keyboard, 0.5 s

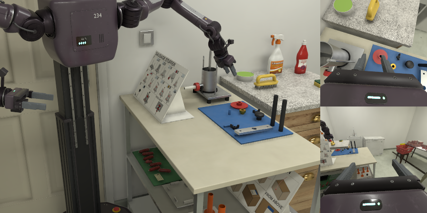R -387 486 1193, 99 14 5, 7 -12 -99, 110. L 383 621 1950, 47 83 31, 56 0 -83, 45. Base. Camera 821, 0 39 92, 100 0 0

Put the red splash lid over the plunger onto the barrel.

L> d26 f95 s31 i1 e11 l2
